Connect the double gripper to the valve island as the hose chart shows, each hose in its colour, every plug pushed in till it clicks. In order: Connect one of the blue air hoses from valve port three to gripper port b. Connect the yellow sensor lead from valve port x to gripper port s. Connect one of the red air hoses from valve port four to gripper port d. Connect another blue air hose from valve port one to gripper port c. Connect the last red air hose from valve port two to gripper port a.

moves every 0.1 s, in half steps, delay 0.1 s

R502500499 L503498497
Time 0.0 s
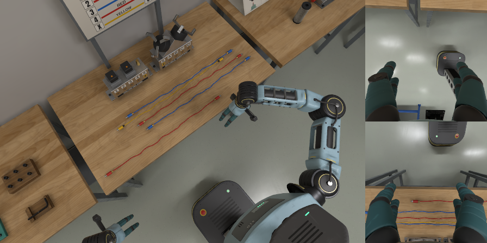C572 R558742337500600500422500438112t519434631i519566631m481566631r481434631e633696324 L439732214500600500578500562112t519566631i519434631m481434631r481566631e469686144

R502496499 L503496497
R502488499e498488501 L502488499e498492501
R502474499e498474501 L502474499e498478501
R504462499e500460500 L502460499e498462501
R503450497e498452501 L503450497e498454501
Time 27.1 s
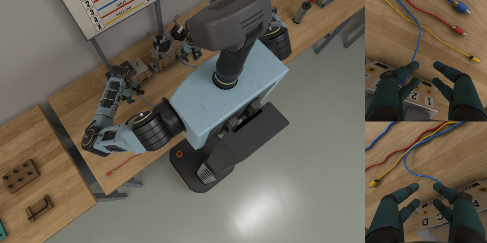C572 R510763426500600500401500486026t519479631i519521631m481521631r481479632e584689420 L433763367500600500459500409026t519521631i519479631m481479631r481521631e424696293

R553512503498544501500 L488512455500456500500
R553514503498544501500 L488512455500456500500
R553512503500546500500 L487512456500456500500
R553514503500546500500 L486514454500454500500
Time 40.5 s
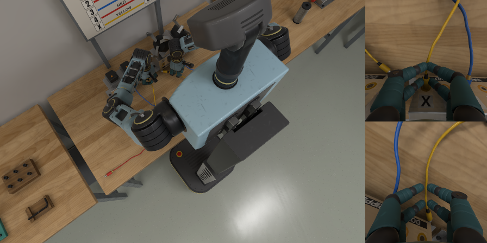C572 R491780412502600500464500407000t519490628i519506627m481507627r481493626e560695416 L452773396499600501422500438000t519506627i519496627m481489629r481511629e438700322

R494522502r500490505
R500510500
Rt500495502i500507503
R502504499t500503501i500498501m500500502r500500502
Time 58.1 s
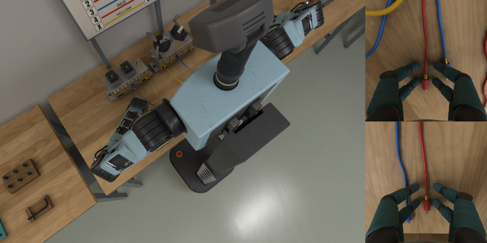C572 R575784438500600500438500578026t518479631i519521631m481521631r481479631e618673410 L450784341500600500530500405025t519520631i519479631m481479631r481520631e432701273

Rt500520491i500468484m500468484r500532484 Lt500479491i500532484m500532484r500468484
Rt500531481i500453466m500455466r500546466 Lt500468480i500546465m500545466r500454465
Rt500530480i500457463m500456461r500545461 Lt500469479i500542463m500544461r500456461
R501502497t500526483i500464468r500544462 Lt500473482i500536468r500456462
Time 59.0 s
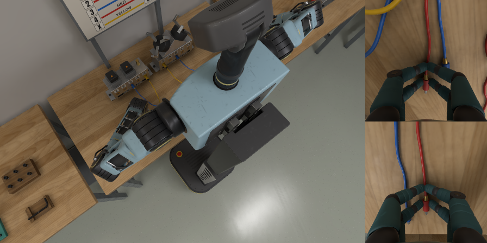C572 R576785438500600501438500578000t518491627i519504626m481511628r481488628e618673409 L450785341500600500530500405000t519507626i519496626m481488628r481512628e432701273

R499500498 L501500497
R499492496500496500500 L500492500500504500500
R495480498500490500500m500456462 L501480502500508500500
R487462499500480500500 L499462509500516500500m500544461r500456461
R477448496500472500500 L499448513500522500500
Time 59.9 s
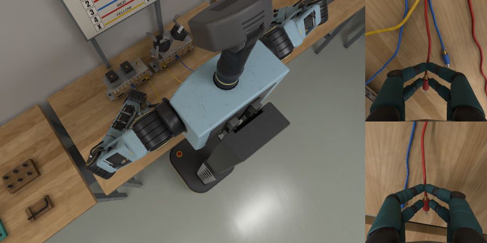C572 R569772438500600501419500559000t518491627i519504626m481511629r481488628e620668410 L450772346500600500510500400000t519507626i519496626m481488629r481511628e429698274

R440454496498454501500 L497454542500538500500
R436464496500452500500 L498464544500538500500
R433478494500452500500i500464467m500456460r500544461 L497478546500536500500
R431488495500454500500 L498490548500536500500
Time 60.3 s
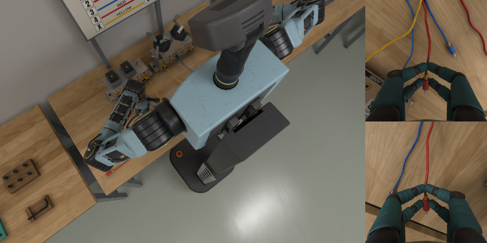C572 R558764438500600501406500533000t518493626i519504626m481511629r481488628e618668411 L449764354500600500486500401000t519507626i519496626m481488629r481511628e426698281

R429496494500454500500 L496498549500536500500
R427500495502454499500e453536523 L497500551501538502500
R426502493502454499500e451536522 L497500551501538502500
R427502495502454499500 L499500550503536501500
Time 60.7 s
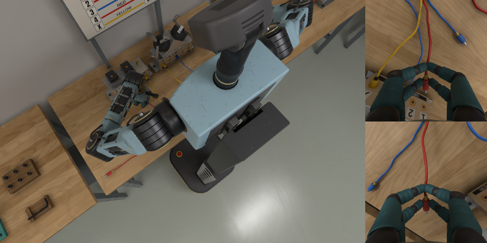C572 R545764437500600501400500505000t518493626i519504626m481511629r481488628e612675414 L449764363499600500464500407000t519507626i519496626m481488629r481511628e427699289

R426500493500452500500 L499500550502536499500
R427500495501452502500 L499500550502536499500
R428502492501454502500 L499502550501538502500
R431508493501454502500 L498506548501538502500
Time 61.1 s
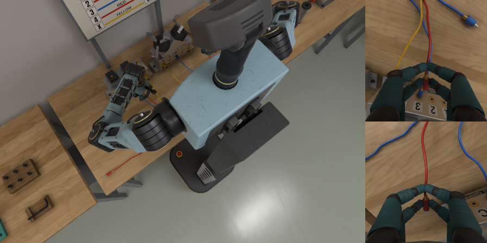C572 R531764436500600501403500475000t518493626i519503626m481511629r481488628e602681418 L448764373500600500444500417000t519507626i519496626m481488629r481511628e427700298

R435516494502454499500 L499516546501536502500
R440524496502456499500 L499524539502534499500i500536467
R450532499503462501500 L498532533502530499500
R460534503501472502500 L496532527502524499500
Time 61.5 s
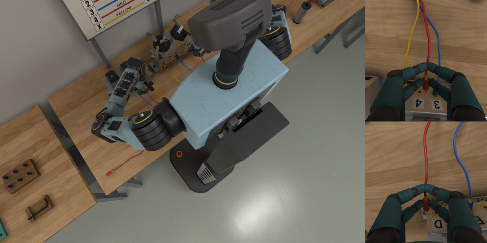C572 R520768436500600501414501449000t518493626i519503626m481511629r481488628e592686419 L448768381499600500427500432000t519507626i519496626m481488629r481511628e429700307

R474528504501482502500 L495528519
R484518504 L496518512501506502500
R493508503 L496510506
R498502501 L498502501503502501500
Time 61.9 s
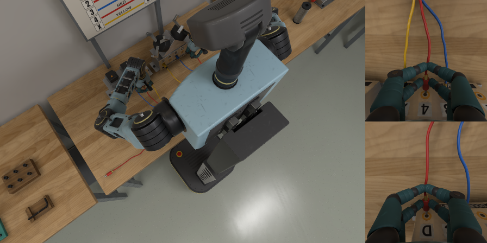C572 R515773437499600501420500440000t518493626i519503626m481511629r481488628e585690419 L447773385499600500421500438000t519507626i519496626m481488629r481511628e432700311

R500500500 L499500498
R502500499500500500500
hold
hold
R498498501503500501500 L499498503499496498500
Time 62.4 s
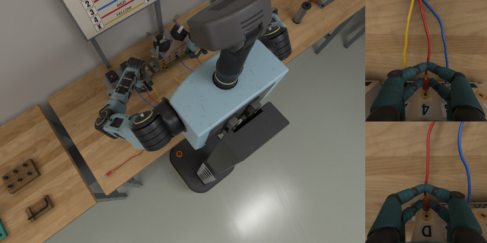C572 R515773437499600501420500440000t518493626i519503626m481511629r481488628e585690419 L446773385499600501421500439000t519507626i519496626m481488629r481511628e432701311

R494496502 L498498505497494499500
R492496507503500501500 L493498509
R489498511 L491498510
R488498513 L488498513
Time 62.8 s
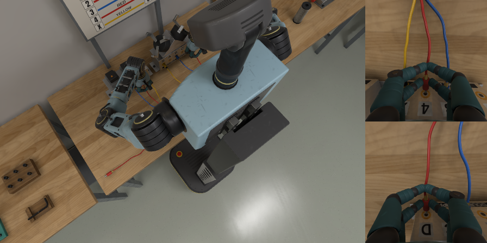C572 R514773438499600502420500440000t518493626i519503626m481511629r481488628e584690419 L446773386500600500422500437000t519507626i519496626m481488629r481511628e432700312

R488498513 L489498515
R487498516 L487498516
R485500517 L485500517
R484500519 L485502517
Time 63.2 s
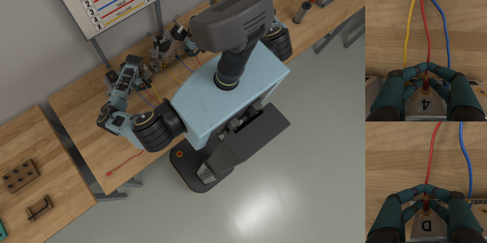C572 R513773440499600502420500440000t518493626i519503625m481511629r481488629e582690419 L444773388500600500422500437000t519507626i519496626m481488629r481511628e433700315

R484498519 L484500519
R484500519 L484500519
R484500519 L482500520
R484502519
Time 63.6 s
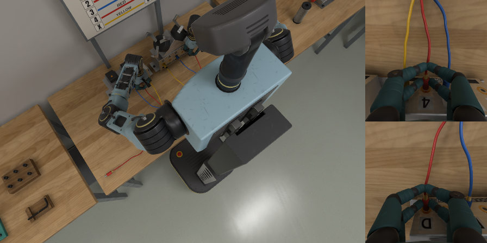C572 R512772441499600502420500440000t518493626i519503625m481510629r481488629e580691419 L444773389500600500422500437000t519507626i519496626m481488629r481511628e434700317

L485502517
R495504504t500525483i500466469m500460464r500542464 L494502507
R506512493t500524484i500467470m500463467r500539467 L503500497e488498487
R507512491t500525483i500467469m500462466r500539466 L503500497e489496489
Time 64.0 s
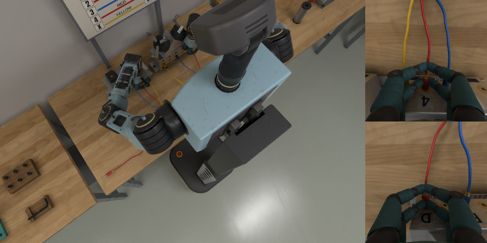C572 R511771442498600503420501440000t518493626i519502625m481506627r481492627e580690420 L443773389500600500422500437000t519507626i519496626m481488629r481511628e434700317

Ri500466468m500461465r500540465
Rm500461464r500540464
L501500497
Rt501523484i500468471m500463467r500539467
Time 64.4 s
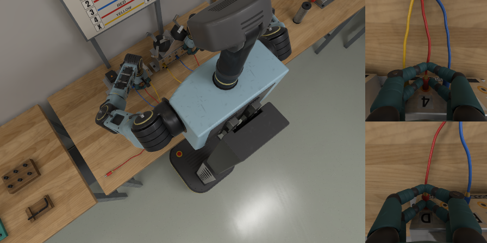C572 R511771442498600504420500440000t518493626i519502625m481506627r481492627e581690420 L443773389499600500422500437000t519507626i519496626m481488629r481511628e432699316

Rt501518489i500474479m500468476r500534476
Rt500512493i500481486m500474483r500528483 L501498497500498500500
R506512493t500509495i500484489m500477486r500525486
R504512494t500501499i500496496m500488494r500513494
Rt500489503i500513503m500505501r500496501
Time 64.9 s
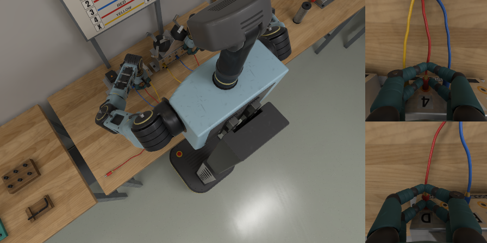C572 R511771442498600504420500440000t519492626i519503625m481506627r481492627e582690420 L443773389499600500423500436000t519507626i519496626m481488629r481511628e432699315

Rt500483505i500522506m500514504r500488504
Rm500516504r500486504
Rt500492502i500513503m500516504r500484504
Ri500505501m500508502r500491502
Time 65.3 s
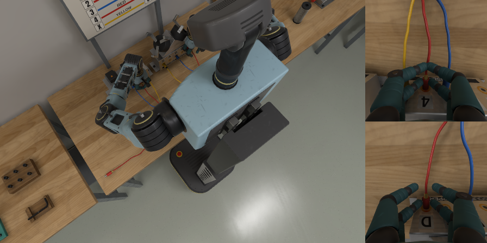C572 R511772442498600503420501440024t519478631i519519630m481516630r481485630e582690420 L443773389499600500423500436000t519507626i519496626m481488629r481511628e432699315

R502498495497500499500t500501500i500501500m500502500r500498500
R504498494i500499500m500498500r500502500
R504500494497500497500t500502500
R504500494i500498500
